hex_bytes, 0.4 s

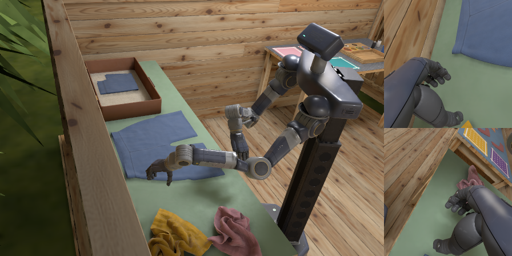R 319 1026 1217, 0 100 0, 34 0 -94, 62, tips 14 9 125, 21 85 126, 4 86 125, -12 86 122, -26 83 111. L -47 1023 1048, -1 100 0, 82 0 -57, 63, tips 15 -8 124, 21 -86 126, 4 -86 125, -12 -86 122, -27 -84 111. Base. Camera 1165, 5 58 82, 100 -9 0

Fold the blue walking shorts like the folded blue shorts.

7E680580A80080080059D8008008008008008008008008008008008007F38107F37E77F08178008008005908008008008008008008008008008008008008027E87F9A56990595
